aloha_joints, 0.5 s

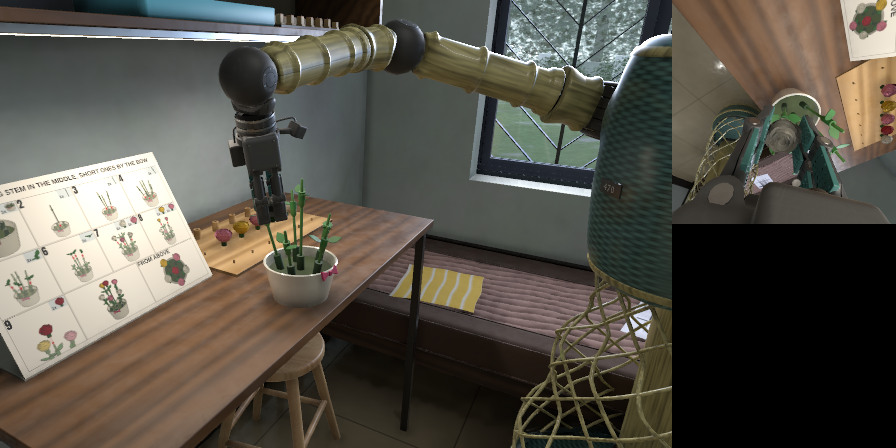R joints 106 11 72 68 -73 -98 44, 858 20 223, -11 -24 -97, 17 -96 22, 36. Torso joints 612. Camera 839 855 493, -11 -93 -34, -99 11 2
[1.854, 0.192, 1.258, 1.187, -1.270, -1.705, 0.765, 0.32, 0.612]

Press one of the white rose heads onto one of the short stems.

[1.844, 0.205, 1.256, 1.219, -1.268, -1.698, 0.775, 0.00, 0.612]
